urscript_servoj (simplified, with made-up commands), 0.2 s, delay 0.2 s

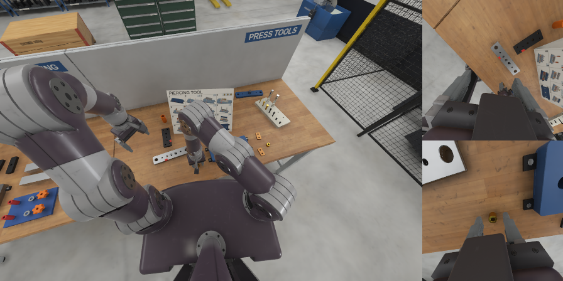R joints -42 71 -11 116 -5 3 35, 328 50 32, 1 0 -100, 20 -98 0, 46. L joints 20 9 11 120 0 40 35, 358 297 312, 1 0 -100, 82 -58 0, 94. Torso joints 853. Base. Camera 9 -4 863, 50 -5 -86, -9 -100 0
right: servoj([-0.7310, 1.2468, -0.1842, 2.0220, -0.0832, 0.0520, 0.6112])
right: rq_move(131)
left: servoj([0.3448, 0.1591, 0.1905, 2.0905, -0.0032, 0.6922, 0.6141])
left: rq_move(0)
set_torso([0.853])
set_base([0.000, 0.000, 0.0000])

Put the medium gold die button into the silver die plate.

right: servoj([-0.7307, 1.2687, -0.1769, 2.0037, -0.1111, 0.0385, 0.6382])
set_base([0.000, 0.000, -0.0002])
